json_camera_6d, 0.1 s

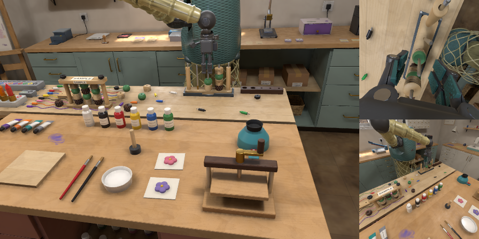R 142 -260 1362, 7 86 51, 19 -51 84, 58. Base. Camera 1467, -7 -86 -51
{"arm": {"position": [0.142, -0.260, 1.362], "rotation": [-0.979, -0.036, 0.203, 0.193, -0.510, 0.838], "gripper": 0.058}, "base": [0.000, 0.000, 0.000]}

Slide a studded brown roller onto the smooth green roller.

{"arm": {"position": [0.125, -0.295, 1.337], "rotation": [-0.979, -0.038, 0.202, 0.193, -0.510, 0.838], "gripper": 0.058}, "base": [0.000, 0.000, 0.000]}
